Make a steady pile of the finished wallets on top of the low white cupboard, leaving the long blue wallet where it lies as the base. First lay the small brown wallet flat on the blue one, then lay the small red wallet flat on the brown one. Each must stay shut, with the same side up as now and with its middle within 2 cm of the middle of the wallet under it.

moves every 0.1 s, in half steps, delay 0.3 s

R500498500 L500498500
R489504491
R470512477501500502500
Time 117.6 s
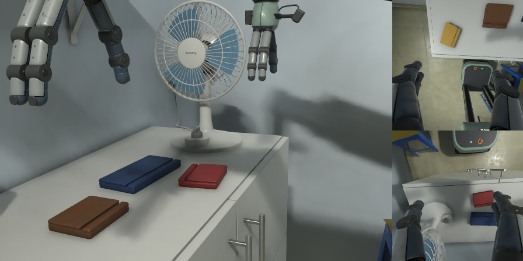C514 R538520478500600500459500409126t500425646i512574647m488574647e560465467 L469509356500600500541500591127t500575645i512426647m488426647e493455354

R446524459501500504500
R427532445503500508500
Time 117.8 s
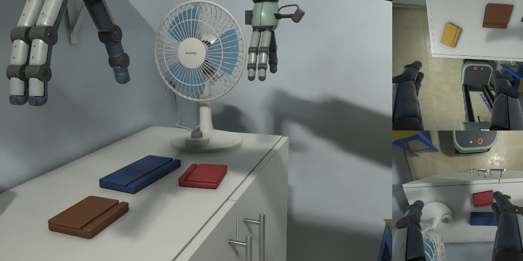C514 R538520478500600500459500409126t500425646i512574647m488574647e560465466 L469509356500600500541500591127t500575645i512426647m488426647e493455354

R413536435502500511500
R407540430502500511500
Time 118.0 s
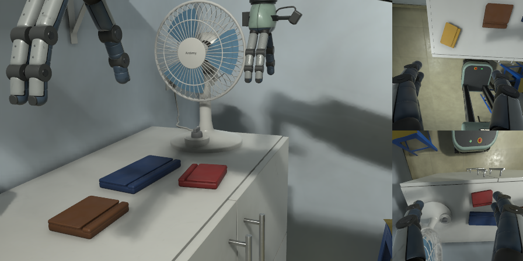C514 R535522476500600500459500409126t500425646i512574647m488574647e558466465 L469509356500600500541500591127t500575645i512426647m488426647e493455354

R406540428502500511500
R406542428503500512500
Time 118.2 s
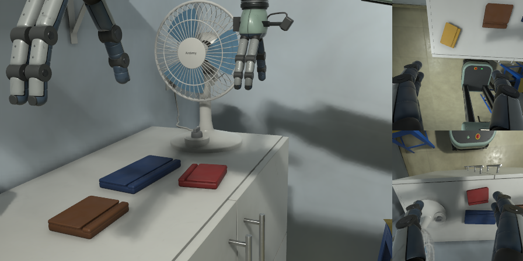C514 R528525471497600501459500409126t500425646i512574647m488574647e554468462 L469509356500600500541500591127t500575645i512426647m488426647e493455354

R406542428503500512500
R405542426504500514500
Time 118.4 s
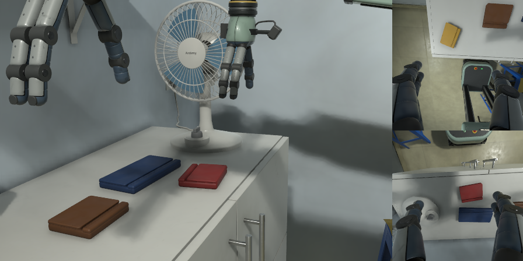C514 R520528464495600502459499409126t500425646i512574647m488574647e548471456 L469509356500600500541500591127t500575645i512426647m488426647e493455354

R405542426504500514500
R406540428504500514500
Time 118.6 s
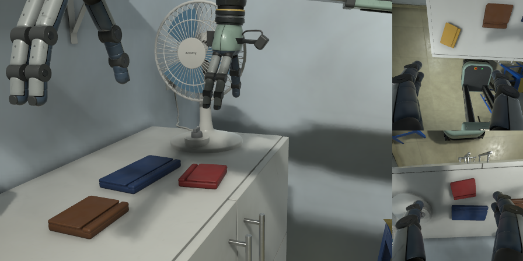C514 R512532458491600503459499409126t500425646i512574647m488574647e542474451 L469509356500600500541500591127t500575645i512426647m488426647e493455354

R406540428503498512500
R406540428502498513500
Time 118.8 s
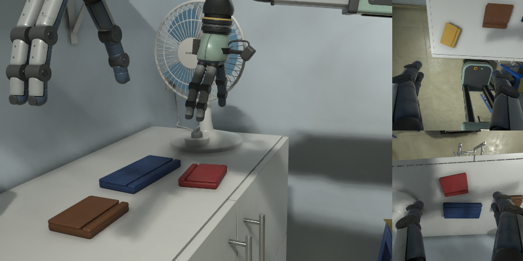C514 R503536451488599504459499409126t500425646i512574647m488574647e536477445 L469509356500600500541500591127t500575645i512426647m488426647e493455354

R406542428502498513500
R406542428503500512500
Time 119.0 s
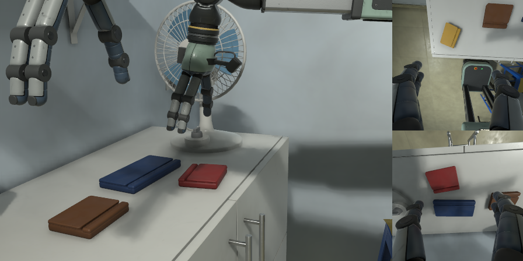C514 R495540445484599506459499409126t500425646i512574647m488574647e531481439 L469509356500600500541500591127t500575645i512426647m488426647e493455354

R406542428503500512500
R406542428503500512500
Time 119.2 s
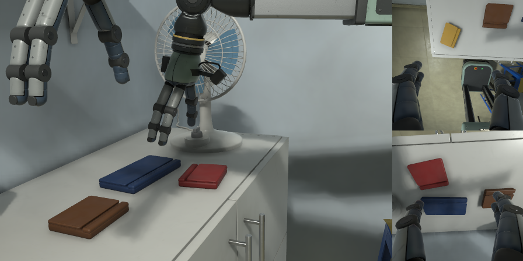C514 R486544439481598506460498408126t500425646i512574647m488574647e525484434 L469509356500600500541500591127t500575645i512426647m488426647e493455354

R406542428503500512500
R406540428503500512500
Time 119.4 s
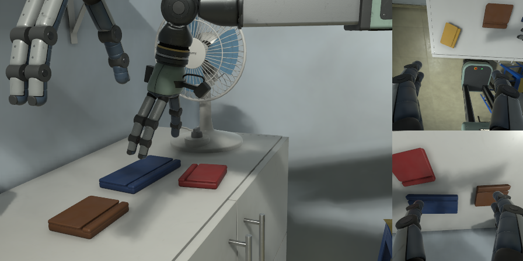C514 R478548432477597508460498408126t500425646i512574647m488574647e518488428 L469509356500600500541500591127t500575645i512426647m488426647e493455354

R410538430502500511500
R417536437502498511500
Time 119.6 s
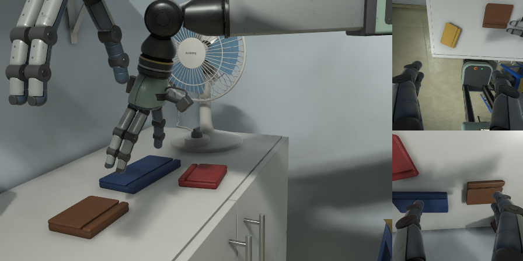C514 R469552426474596509460498408126t500425646i512574647m488574647e512491422 L469509356500600500541500591127t500575645i512426647m488426647e493455354

R439526452
R466514475
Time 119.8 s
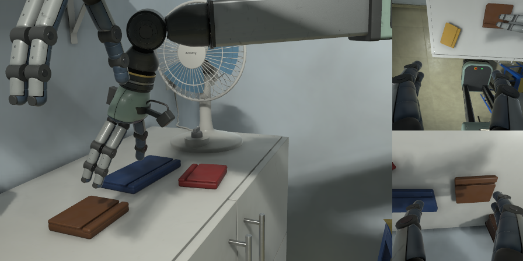C514 R461555419471595510460497408126t500425646i512574647m488574647e505495416 L469509356500600500541500591127t500575645i512426647m488426647e493455354

hold
hold
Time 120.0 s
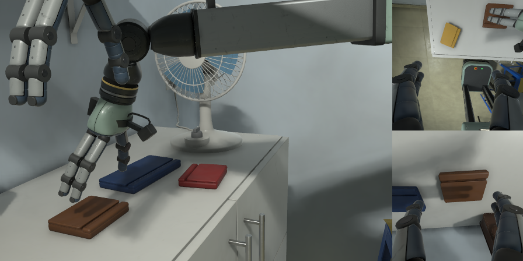C514 R453558414468594510460497408126t500425646i512574647m488574647e499498411 L469509356500600500541500591127t500575645i512426647m488426647e493455354

hold
hold
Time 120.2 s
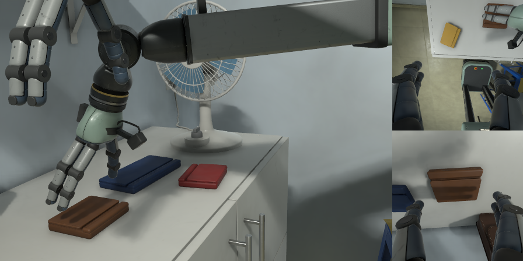C514 R451560411468594510461497408126t500425646i512574647m488574647e496500408 L469509356500600500541500591127t500575645i512426647m488426647e493455354

hold
hold
R501496502
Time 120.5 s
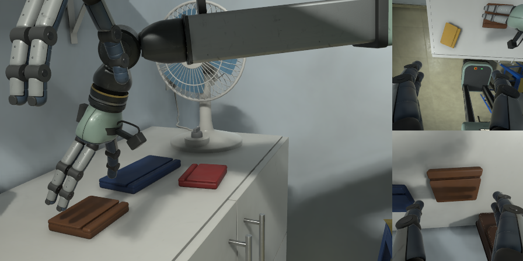C514 R451560411467594510461496408126t500425646i512574647m488574647e496500408 L469509356500600500541500591127t500575645i512426647m488426647e493455354

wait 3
R501514502
R501528502500502500500
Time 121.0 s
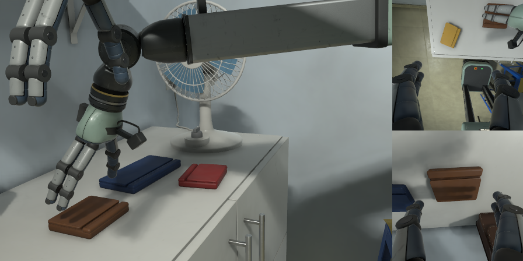C514 R451560412467594510461496408126t500425646i512574647m488574647e496500408 L469509356500600500541500591127t500575645i512426647m488426647e493455354

R503542501
R503546501
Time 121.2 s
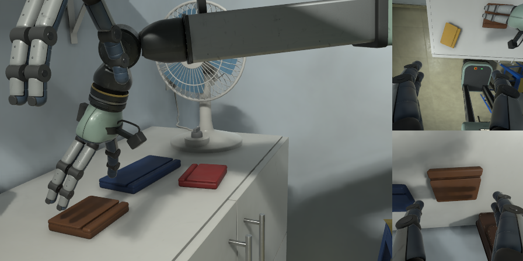C514 R451560412467594510461496408126t500425646i512574647m488574647e496500408 L469509356500600500541500591127t500575645i512426647m488426647e493455354

R503544501
R500536500t500505500i500494500m500494500
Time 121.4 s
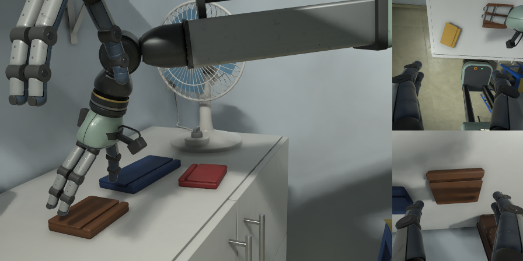C514 R451563412467594510460496408126t500425646i512574647m488574647e496502408 L469509356500600500541500591127t500575645i512426647m488426647e493455354

R500528500t500512500i500488500m500488500
R500520500t500511500i500489500m500489500
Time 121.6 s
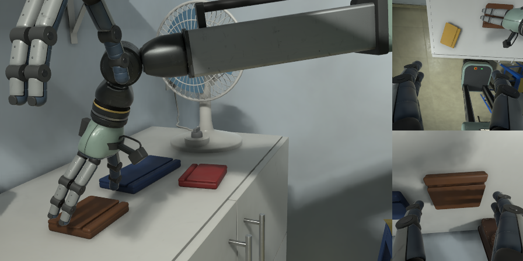C514 R451567412468594511460496408126t500425646i512574647m488574647e496506408 L469509356500600500541500591127t500575645i512426647m488426647e493455354

R501510502t500509499i500490499m500490499
Rt500501501i500501500m500501500
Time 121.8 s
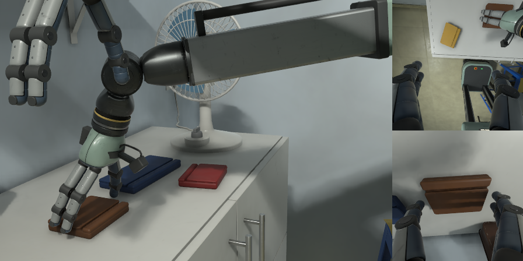C514 R451570412467594511460496408124t500428646i512570647m488570647e496509408 L469509356500600500541500591127t500575645i512426647m488426647e493455354

R501502502t500502502i500498501m500498501
Rt500507503i500495502m500495502
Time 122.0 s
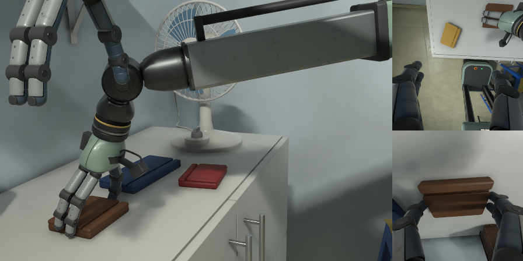C514 R451572412467594511460496408112t500434645i512563647m488563647e496511408 L469509356500600500541500591127t500575645i512426647m488426647e493455354

Ri500492502m500492502
Rt500510502i500490502m500490502
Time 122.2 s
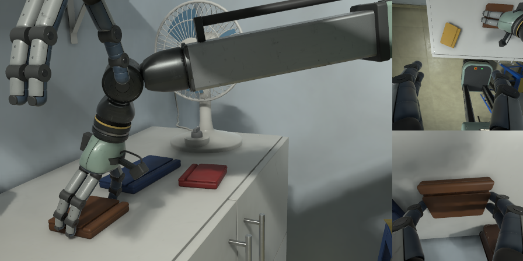C514 R451572412467594511460496408113t500434645i512564646m488564646e496511408 L469509356500600500541500591127t500575645i512426647m488426647e493455354

Ri500491501m500490501
R501496502
R501480502
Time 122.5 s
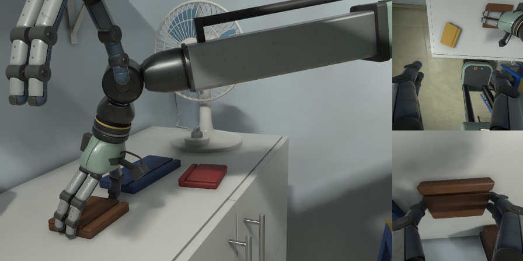C514 R451572412467594511460496408111t500435646i512562647m488562647e496511408 L469509356500600500541500591127t500575645i512426647m488426647e493455354

R502458506t500511501m500492501
R506436520
R514426543500502500500
R524442573500504500500
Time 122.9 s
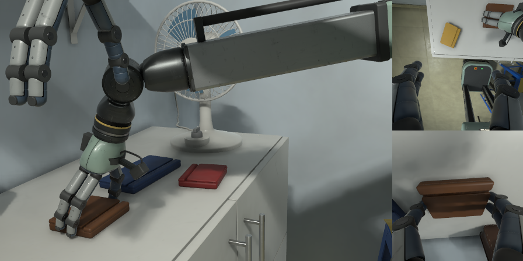C514 R451572412468594511460496408111t500434646i512562647m488562647e496511408 L469509356500600500541500591127t500575645i512426647m488426647e493455354

R530464595
R534486609500504500500
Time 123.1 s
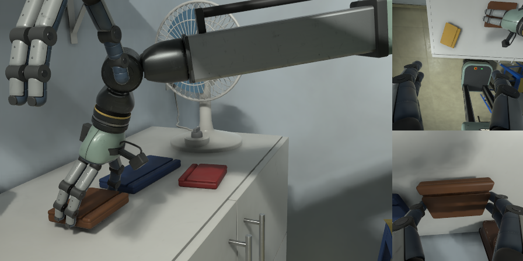C514 R451567413467594511460496408110t500435646i512562647m488562647e496506409 L469509356500600500541500591127t500575645i512426647m488426647e493455354

R535494614501506502500
R536498615
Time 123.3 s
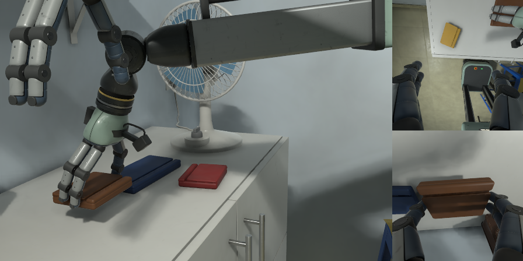C514 R453561418467594511459496409110t500435646i512562647m488562647e498501413 L469509356500600500541500591127t500575645i512426647m488426647e493455354

R536500615502506499500
R536500615502506499500
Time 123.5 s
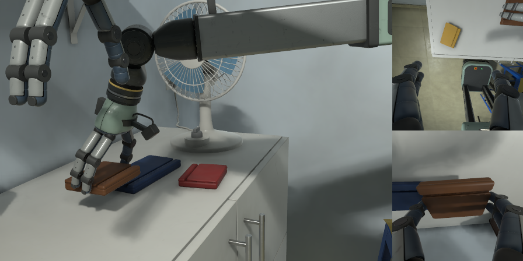C514 R456559428468594511458496409110t500435646i512562647m488562647e501500421 L469509356500600500541500591127t500575645i512426647m488426647e493455354

R535500614
R532500606500504500500
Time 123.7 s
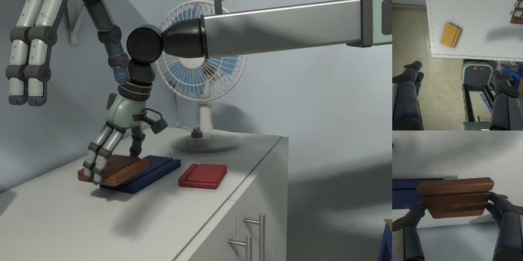C514 R459559438467594512456496410110t500435646i512562647m488562647e504500429 L469509356500600500541500591127t500575645i512426647m488426647e493455354

R529500594
R519500562
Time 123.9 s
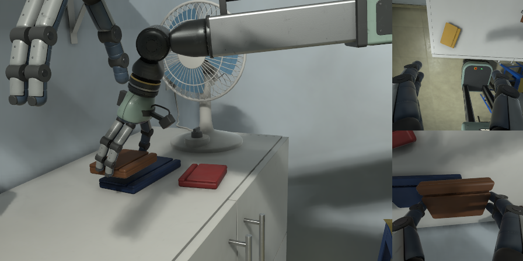C514 R462559448468594513455497411110t500435646i512562647m488562647e506500437 L469509356500600500541500591127t500575645i512426647m488426647e493455354

hold
hold
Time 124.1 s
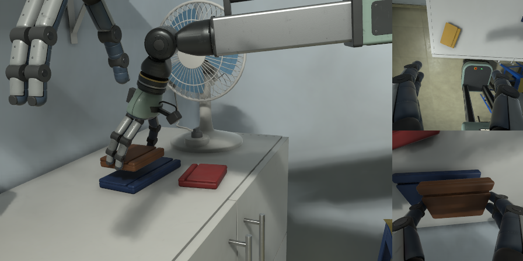C514 R465560458468594513454497411110t500435646i512562647m488562647e509500445 L469509356500600500541500591127t500575645i512426647m488426647e493455354

hold
hold
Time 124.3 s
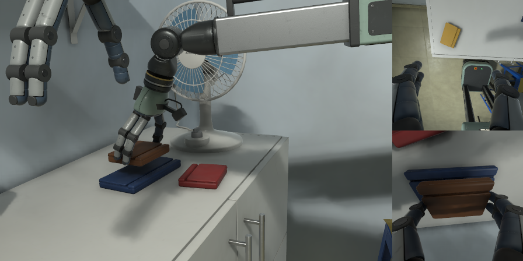C514 R467560465468594513453496412110t500435646i512562647m488562647e511500451 L469509356500600500541500591127t500575645i512426647m488426647e493455354

hold
hold
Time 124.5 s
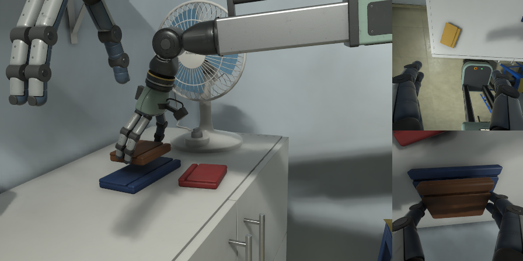C514 R467560466468594513453497412110t500435646i512562647m488562647e511500452 L469509356500600500541500591127t500575645i512426647m488426647e493455354

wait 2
R502510499
R503524501
R501532502
